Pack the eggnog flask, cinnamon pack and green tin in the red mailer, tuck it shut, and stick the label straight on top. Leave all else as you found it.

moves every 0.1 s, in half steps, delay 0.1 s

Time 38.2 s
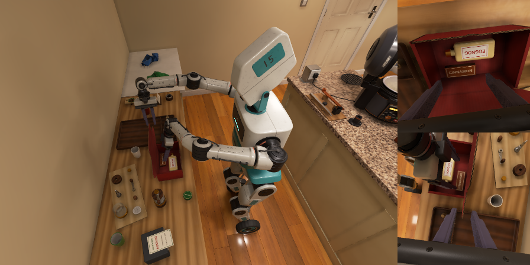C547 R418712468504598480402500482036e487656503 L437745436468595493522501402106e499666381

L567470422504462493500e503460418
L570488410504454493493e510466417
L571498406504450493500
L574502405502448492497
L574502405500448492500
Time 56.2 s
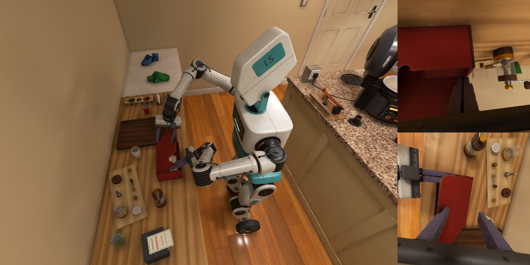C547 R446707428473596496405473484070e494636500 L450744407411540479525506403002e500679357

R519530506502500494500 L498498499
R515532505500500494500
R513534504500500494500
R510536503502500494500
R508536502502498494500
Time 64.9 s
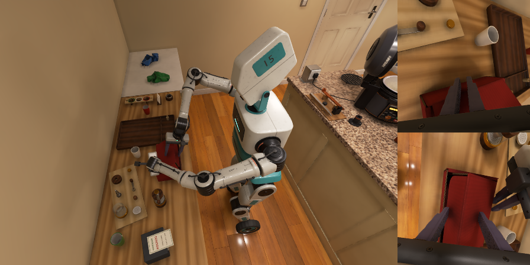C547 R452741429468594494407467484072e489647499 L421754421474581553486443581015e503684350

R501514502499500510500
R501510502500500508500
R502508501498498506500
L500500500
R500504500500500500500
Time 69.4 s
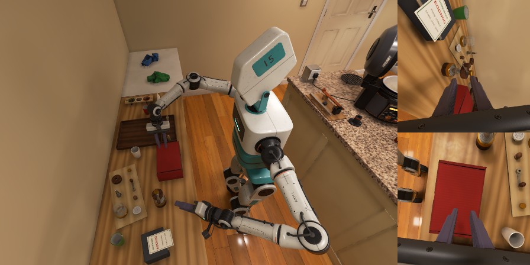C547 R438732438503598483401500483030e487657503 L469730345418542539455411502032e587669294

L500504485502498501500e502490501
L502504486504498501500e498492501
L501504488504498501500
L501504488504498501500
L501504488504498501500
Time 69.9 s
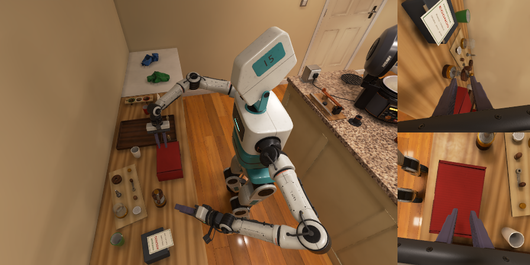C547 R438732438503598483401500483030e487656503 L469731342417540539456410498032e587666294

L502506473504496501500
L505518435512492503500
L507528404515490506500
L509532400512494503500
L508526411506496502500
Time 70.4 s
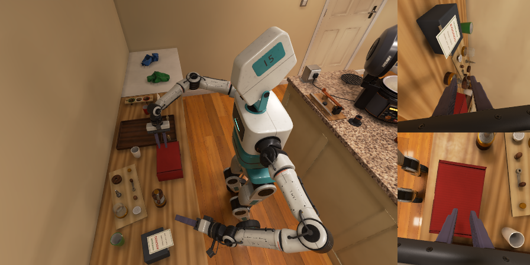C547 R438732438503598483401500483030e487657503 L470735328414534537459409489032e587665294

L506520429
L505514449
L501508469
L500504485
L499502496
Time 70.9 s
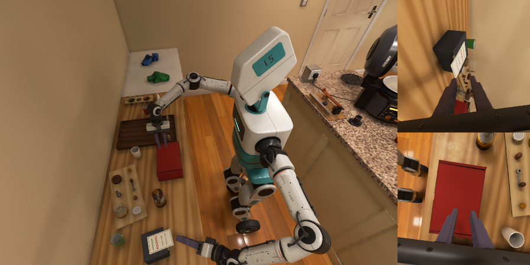C547 R438732438503598483401500483030e487657503 L472740311413532537460409486032e585667293

hold
hold
L498510499498500506500
L494524500496500513500
L485538502491500522500
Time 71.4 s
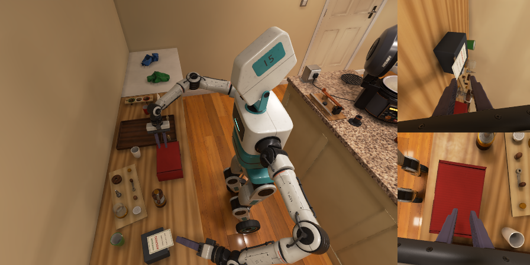C547 R438732438503598483401500483030e487657503 L472741310412530537463408487032e585668293

L475546507490500528500
L465538513491500524500
L460526515492500519500
L463512514
L470504510499498502468
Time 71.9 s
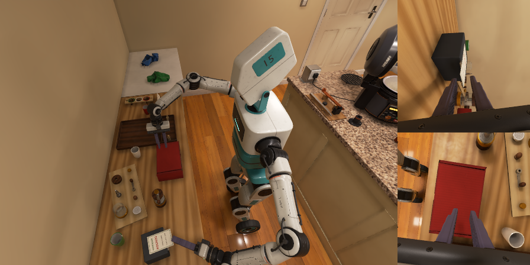C547 R438732438503598483401500483030e487656503 L463751313408514536483402494032e576685294

L479500506
L488502505500500500500
L494500500
hold
hold
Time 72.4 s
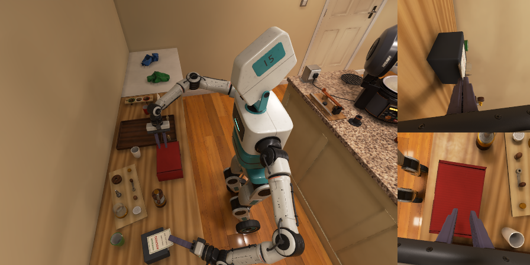C547 R438732438503598483401500483030e487656503 L459751314407513535484401494000e574688295

L501494502
L505482506
L513464514
L526452526
L539452545499502502500
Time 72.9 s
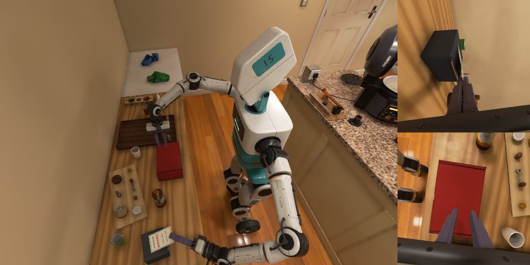C547 R438732438503598483401500483030e487657503 L461745316407513535484402494000e576685294

L550460565499504502500
L556476577499504502500
L561490585499504504500
L559498588498506506500
L556500592498506506500
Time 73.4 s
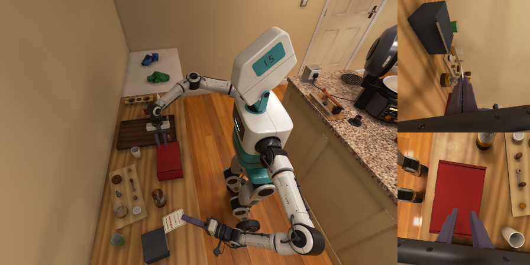C547 R438732438503598483401500483030e487657503 L476738336408512537485401496000e583673293

L551500594499506504500
L544500598499506504500
L533500601500508506500
L519502604500508506500
L508502607498506506500
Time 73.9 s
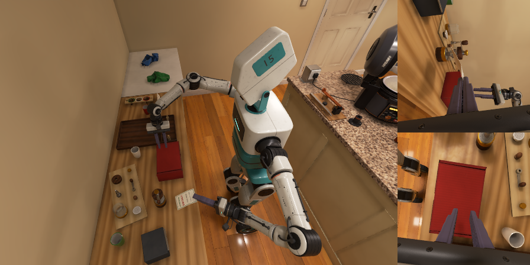C547 R438732438503598483401500483030e487657503 L488738363410508542490401497000e582678293

L501500609499506504500
L497500608499506504500e468582522
L492500606498506506500
L481500605496506505500
L471502600497504503500
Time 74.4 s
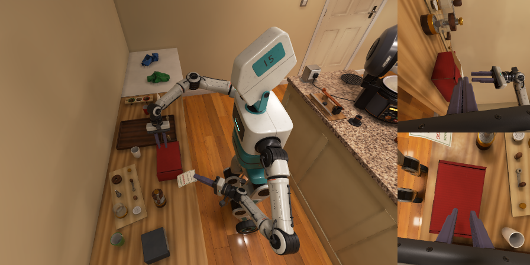C547 R438732438503599483401500483030e487657503 L487738393411504546494400498000e575700299

L456502593499504504500
L444500590498506506500
L434500583e432556561
L429500577499504504500e427544562
L430502569
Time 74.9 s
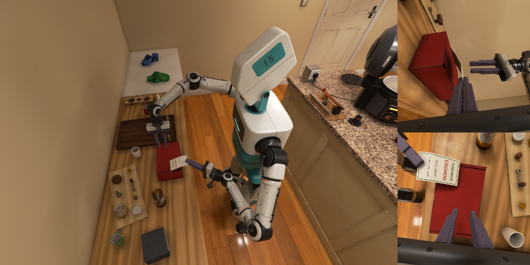C547 R438732438503599483401500483030e487657503 L472738418413501549499400500000e560722315

L434502562e434520555
L448502549e433502543
L460502536e442490529
L475502520e460488515
L489500509e477490506
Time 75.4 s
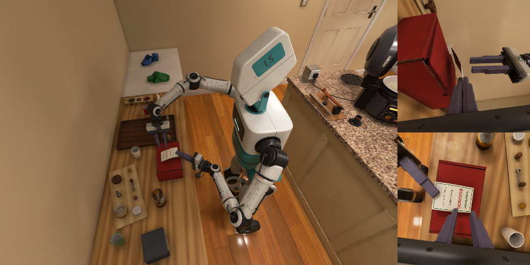C547 R437732438503599483401500483030e487657503 L457739433413500550500400500000e542726329

L495502503500502500500
hold
hold
hold
R501504496 L500504500
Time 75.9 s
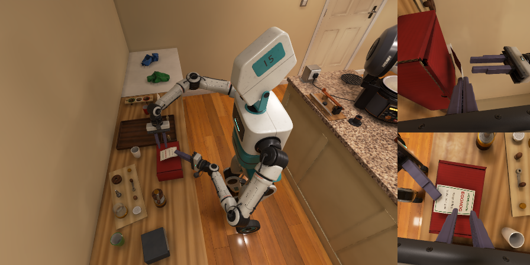C547 R438732438503598483401500483030e487657503 L457739434414500551500400500000e539725330

R502508492 L498510499499500496500
R505516485 L498520499501500490500
R506520481 L498522499503500484500e485486495
R506524479 L496518499505502474500e464464489
R506524479 L494512498506502464500e448442485
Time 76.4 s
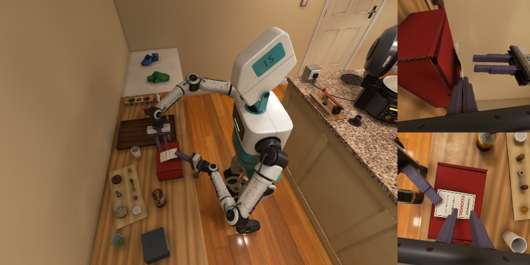C547 R439736434503599483401500484030e487658501 L456743434414508551490400498000e538724329

R506520481 L496510501507502456500e439428486
R504514487 L499506502507500456500e438420490
R502510494 L500504500505500468500e452432494
R501508498 L500502500501500482500e470454497
R500508500 L503502505502500486500e469458505
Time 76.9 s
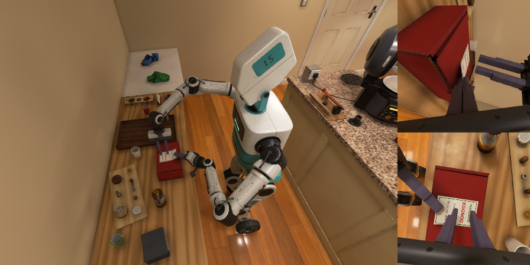C547 R440740431503599483401500484030e486660498 L455745433421532553458410493000e523706326

R500506500 L513500527506504485500e440418528
R500506500 L514502529504504487500e415368554
R499508502 L497504495499500489500e421330570
R499520502e501502498 L490504478499496489500e443338581
R500532500e499512498 L489504480498496491500e465368590
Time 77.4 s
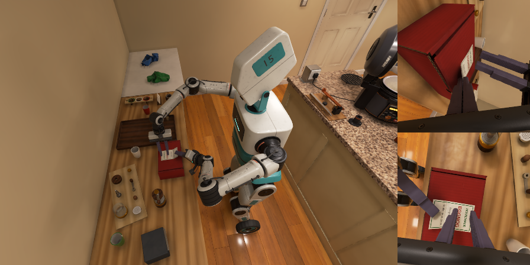C547 R440743431503598483401500484030e486661498 L456745435426540554448415491000e507678336

R501536498 L493502489e483420564
R500532500 L496502493499498498500e496470528
R498522499 L499502498e498492506
R500518500
R500518500
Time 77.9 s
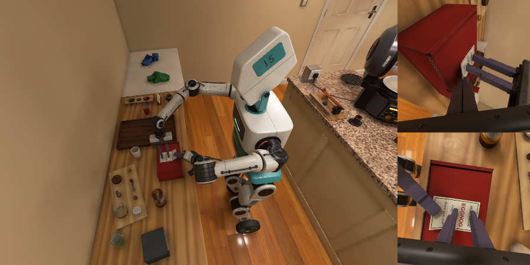C547 R440749431503598483401500483030e485665497 L455745433427542553445417491000e502659349

hold
L500496500
hold
hold
L498502499500500500500
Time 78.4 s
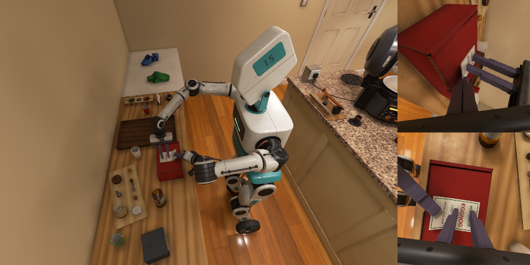C547 R440749431502599483401499484029e485664497 L455746433427543553445417491000e502660349

hold
hold
hold
L500500500500500500510
hold
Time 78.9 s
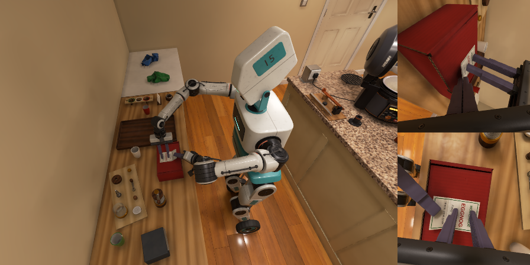C547 R440749430502599483401499484029e485664497 L455746433427543553445417491000e502660349

hold
hold
hold
hold
L499500498
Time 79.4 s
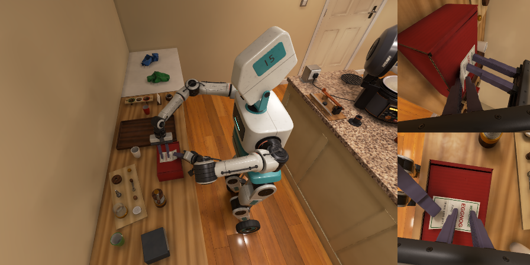C547 R440749430502599483401499484029e485664497 L455746433427542553445417491010e502660349

L501496496
L506494495e505504485
L511492491e508508473
R502514501 L517490484500500500503e511506470
R502504501 L522484475498502499500e518494453
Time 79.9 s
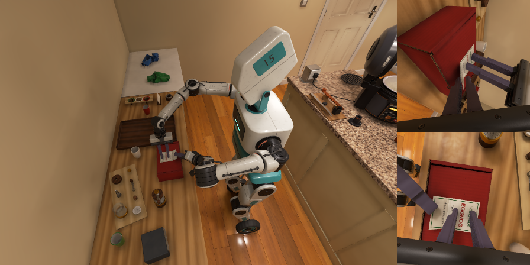C547 R440749430502599483401499484029e485664497 L458744432427543553445417491010e503660346

R508494502 L523476463495508494519e531476436
R520486504499500502500 L527466450491520489500e551442425
R532482505498500506500 L530460440488530484510
R538492507498500508500 L525458436487538481500
R536508506498500506500 L522460433488540484500
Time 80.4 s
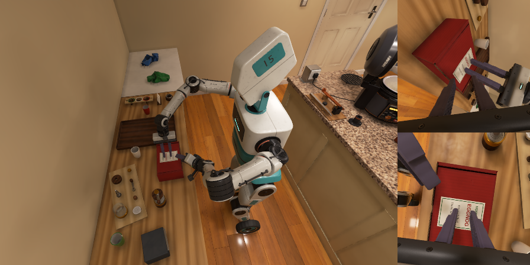C547 R446747432498598482401496484030e487660504 L465734417444555563437423511039e520645324

R524520503 L520462433489536488500
R510522501499500502500 L516466438491528495500
R504520501500500500500 L511478455494516498500
R501520502 L508488473496508499500e528514475
R501520502502498492500
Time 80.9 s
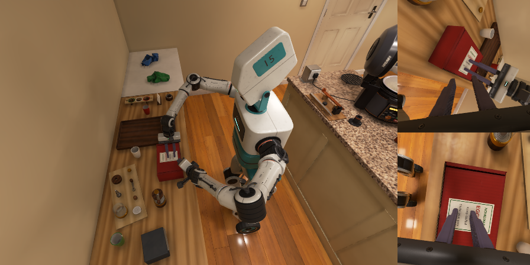C547 R449749432497598481402493484030e487660506 L470726404461561569438427530039e536643310

R501520502503498488500 L499502498500500500500
R501520502503500488500
R501520502501500490500
hold
R501520502501500496500
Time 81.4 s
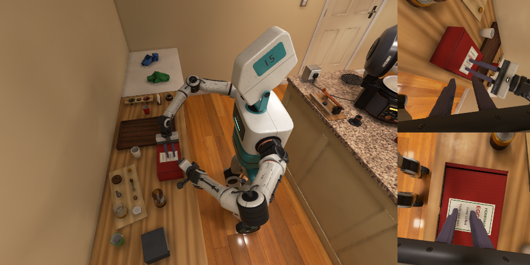C547 R449749432504598482401501483029e486662504 L470726403461562569438427530039e538645308

hold
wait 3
L494502500
hold
hold
R503508505
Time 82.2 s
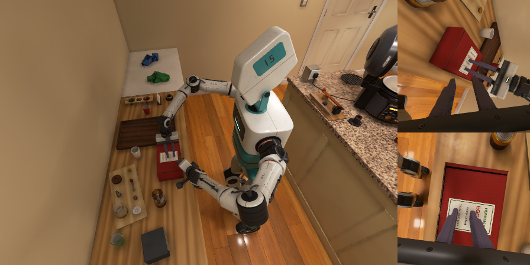C547 R449749432504598483401501483029e486662503 L469726403461562569438427530039e537645308

R503494509501500496504
R503466524
R504440537501500498510
R504434556
R506440571500500500508
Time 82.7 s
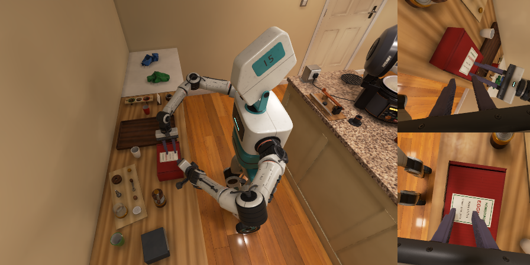C547 R450740438505598483401502484040e489657511 L469726403461562569438427530039e537645308

R507448581e530468567
R508452586
R508454586
R510454586
R510456586
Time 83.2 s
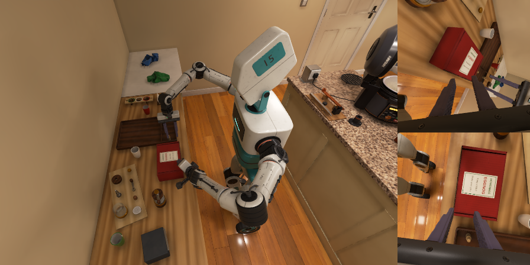C547 R451727459504598483401502484048e497651527 L469726403462562569438427530039e537645308

R507456583501500498503
R506464571
R505472554
R503484532
R500494515
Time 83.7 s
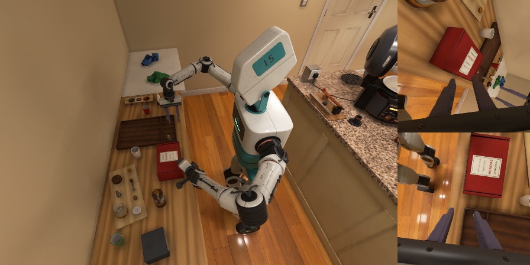C547 R454716480505598483401502484051e507650541 L469726403461562569438427530039e537645308

hold
R500500500
hold
hold
hold
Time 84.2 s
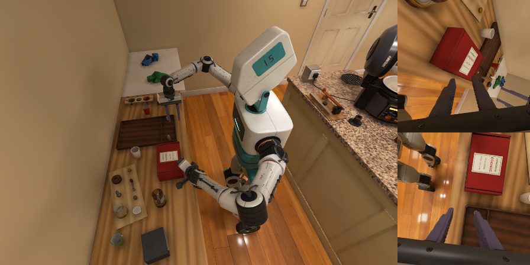C547 R454716481505598483401503484051e507650541 L469726403461562569438428530039e537645308

hold
hold
hold
hold
hold
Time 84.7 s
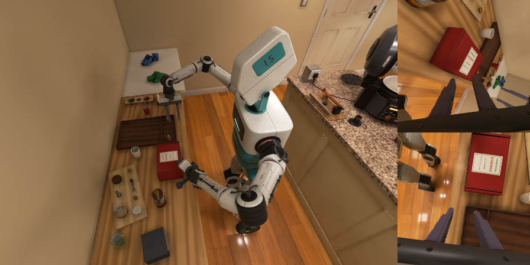C547 R454716481505598483401503484051e507650541 L469726403461562569438428530039e537645308

done
